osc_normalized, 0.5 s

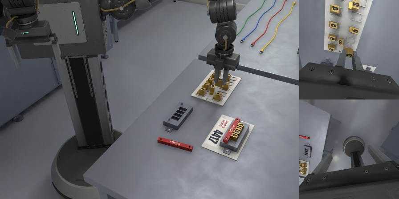R 456 17 319, 0 0 -100, 0 -100 0, 110. L 288 627 86, 0 0 -100, 57 82 1, 19. Camera 1259 333 779, -79 1 -62, 5 100 -5

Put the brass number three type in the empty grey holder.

[0.000, 0.000, 0.000, 0.000, 0.000, 0.000, -1.00, 0.366, -0.514, 0.050, -0.002, 0.002, -0.006, 1.00]
